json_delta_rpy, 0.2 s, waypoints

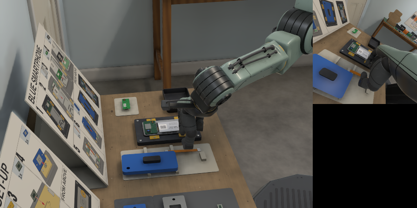R 467 359 31, 8 6 -99, 28 -96 -3, 15, tips 22 33 129, 23 82 131, 7 52 89, -13 48 80. Base. Camera 335 1304 756, 18 -82 -54, -98 -20 -2

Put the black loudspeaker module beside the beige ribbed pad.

{"arm": {"position": {"x": 1.7, "y": -12.0, "z": 5.2}, "rotation": {"roll": -1.0, "pitch": -0.3, "yaw": 12.2}, "grip": 0.12, "thumb": {"thumb_x": 0.0, "thumb_y": -0.7, "thumb_z": 0.0}, "index": {"index_x": 0.0, "index_y": -2.2, "index_z": -0.5}, "middle": {"middle_x": 0.4, "middle_y": 0.3, "middle_z": -0.5}, "ring": {"ring_x": 0.0, "ring_y": 0.6, "ring_z": -0.8}}, "base": {"forward": -0.5, "left": 0.0, "turn_left": 0.0}}
